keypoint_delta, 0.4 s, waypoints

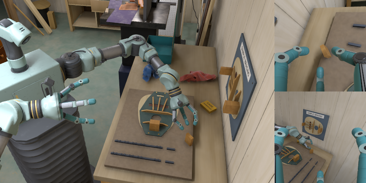R -160 573 621, 95 7 30, 26 33 -91, 142, tips 0 -82 147, 71 41 147, -71 41 147. L 241 903 821, 37 72 -58, -85 0 -53, 56, tips 0 36 147, 31 -18 146, -31 -18 146. Base. Camera 1033, 0 65 76, 100 0 0

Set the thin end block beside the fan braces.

R499500500 L501504499501499499501498499t500500500i500500500m500500500 B500500500
